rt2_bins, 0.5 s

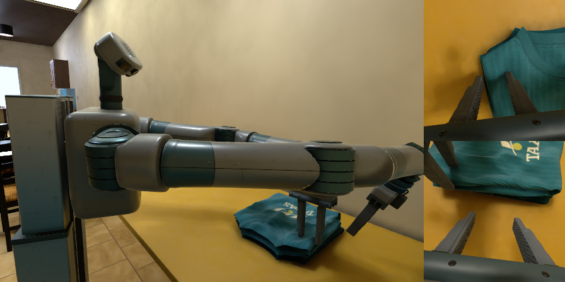R 763 -297 917, -14 36 -92, 93 37 0, 72. L 627 -251 878, 2 -5 -100, -37 93 -5, 44. Base. Camera 109 -759 1293, 33 93 -18, 94 -33 3

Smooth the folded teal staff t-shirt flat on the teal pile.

0 128 128 128 128 128 128 112 128 128 121 128 128 128 168 128 128 128
